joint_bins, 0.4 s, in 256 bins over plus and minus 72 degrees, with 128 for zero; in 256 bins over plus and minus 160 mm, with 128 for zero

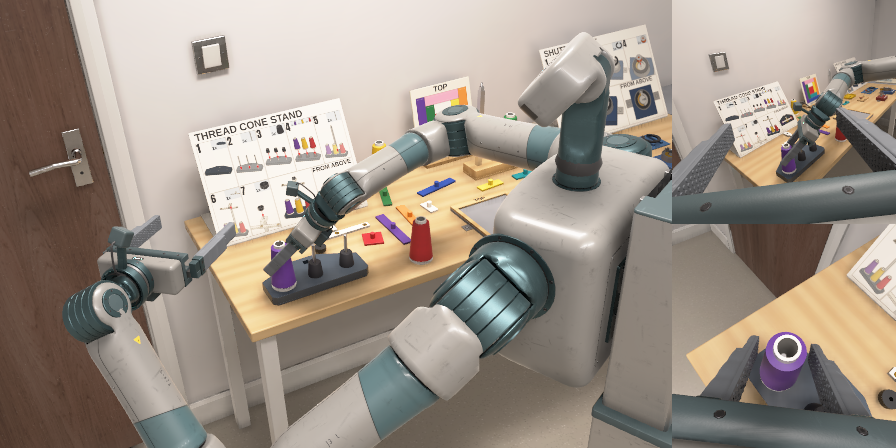R joints 81 21 -93 104 -139 70 72, 710 23 89, 61 22 -76, 33 -94 0, 62. L joints 33 45 18 106 -63 83 -30, 556 340 395, 36 -93 -9, -93 -37 3, 128. Torso joints 629. Base. Camera -315 947 1019, 57 -63 -52, -76 -64 -6

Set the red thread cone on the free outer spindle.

134 135 132 146 134 139 132 124 128 128 128 128 128 128 128 255 128 128 128 128
